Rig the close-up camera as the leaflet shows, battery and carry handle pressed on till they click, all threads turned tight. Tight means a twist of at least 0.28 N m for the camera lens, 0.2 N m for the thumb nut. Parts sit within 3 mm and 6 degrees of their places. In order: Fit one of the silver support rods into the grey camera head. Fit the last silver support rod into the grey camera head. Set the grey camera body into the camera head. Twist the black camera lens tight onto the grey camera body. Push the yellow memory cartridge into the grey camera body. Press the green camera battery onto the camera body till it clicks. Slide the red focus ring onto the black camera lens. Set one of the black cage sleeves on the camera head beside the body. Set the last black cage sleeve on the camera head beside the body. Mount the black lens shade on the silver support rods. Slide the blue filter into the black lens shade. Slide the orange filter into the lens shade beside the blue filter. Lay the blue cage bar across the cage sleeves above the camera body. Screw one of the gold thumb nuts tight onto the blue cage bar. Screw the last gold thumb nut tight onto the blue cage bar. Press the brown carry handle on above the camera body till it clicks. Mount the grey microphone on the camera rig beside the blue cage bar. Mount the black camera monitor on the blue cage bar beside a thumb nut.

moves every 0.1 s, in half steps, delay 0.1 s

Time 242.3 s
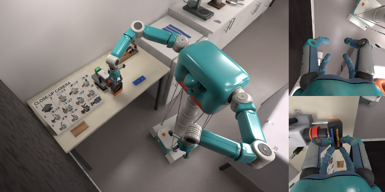C556 R453768466502600498497499400026t500480623i520500623m500520623r483500622e492693523 L554732326500600500477500597053t500533623i533500623m500467623r467500623e623687306

R502462501r501500500e506478505
R512454513t500497500i503500500m500503500r498500500
R532462530t500489500i511500500m500511500r488500500
R551486548t500481500i519500500m500519500r479500500
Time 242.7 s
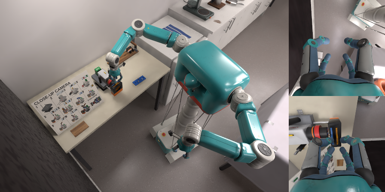C556 R454762468502600499497499400029t500479623i522500623m500521623r481500623e495689527 L554732326500600500477500597053t500533623i533500623m500467623r467500623e623687306

R563514561500502500500t500476500i525500500m500525500r474500500
R569534566t500476500i525500500m500525500r474500500
R571542565
R570546563502500501500i509500499
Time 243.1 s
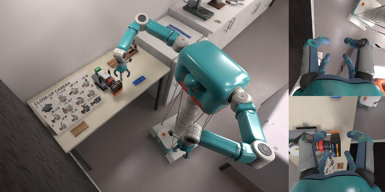C556 R466764478501600498496499400077t500454624i545500624m500544624r457500624e500688539 L554732326500600500477500597053t500533623i533500623m500467623r467500623e623687306

R568548564
R566550562e536498544
R565552560500502500500
R564554556
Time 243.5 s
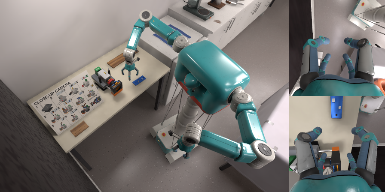C556 R480775492501600500496500400094t500446623i553500623m500553624r447500623e508688550 L554732326500600500477500597053t500533623i533500623m500467623r467500623e623687306

R562558557502500499500
R557566554502500501500
R549570546
R534568532
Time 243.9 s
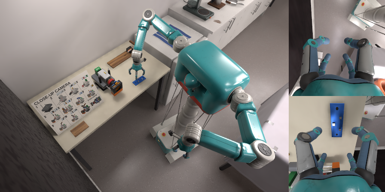C556 R493788504500600500496500400094t500446623i554500623m500553624r447500623e514690557 L554732326500600500477500597053t500533623i533500623m500467623r467500623e623687306

R517558514
R506538505
hold
hold
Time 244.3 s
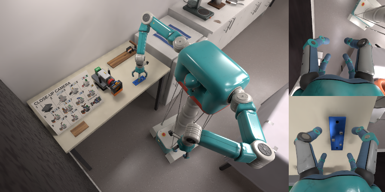C556 R498800508500600500496500400094t500446623i554500623m500553624r447500623e512695557 L554732326500600500477500597053t500533623i533500623m500467623r467500623e623687306

hold
R500498500
hold
R500504500
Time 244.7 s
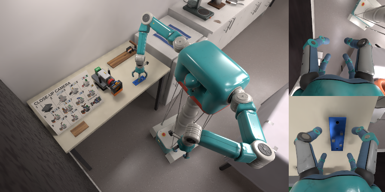C556 R498801508500600500496500400094t500446623i554500623m500553624r447500623e512695557 L554732326500600500477500597053t500533623i533500623m500467623r467500623e623687306

R499518496500502500500
R498532494
R499538496
R499536498
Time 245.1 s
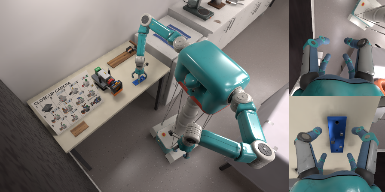C556 R498806507500600500495500400094t500446623i554500623m500553624r447500623e509699554 L554732326500600500477500597053t500533623i533500623m500467623r467500623e623687306

R500534500502500501500
R500528500
R501514502500500500500e490506488
Re497498497
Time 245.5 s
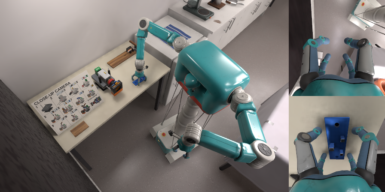C556 R497813507500600501495501400093t500446623i554500623m500553623r447500623e507703552 L554732326500600500477500597053t500533623i533500623m500467623r467500623e623687306

hold
hold
Rt500506500i494500500m500495500r505500500
hold
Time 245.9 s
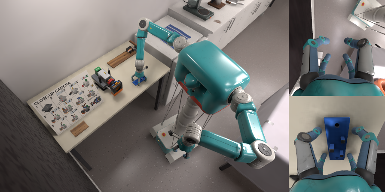C556 R497813507500600500495500400094t500446623i554500623m500553623r447500623e507703552 L554732326500600500477500597053t500533623i533500623m500467623r467500623e623687306

Ri494500500r505500500
Ri494500500m500495500r505500500
Ri495500500m500495500r505500500
Rt500501500i495500500m500495500r505500500
Rt500502499i495500500m500495500r505500500
